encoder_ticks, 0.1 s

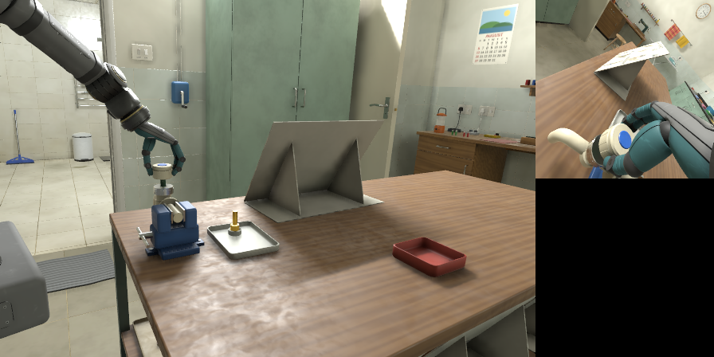R joints 30 1 51 124 -45 35 75, 456 90 157, 0 0 -100, 94 -35 0, 38, tips 13 13 105, 20 64 105, 5 63 105. Torso joints 470. Base. Camera 92 -649 350, 66 71 -25, 74 -68 4
2384,2057,2630,3455,1531,2451,2902,38,13,13,105,20,64,105,5,63,105,470,0,0,2048

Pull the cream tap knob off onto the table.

2372,2079,2636,3366,1550,2558,2918,23,14,26,102,19,57,104,5,55,103,470,0,0,2048
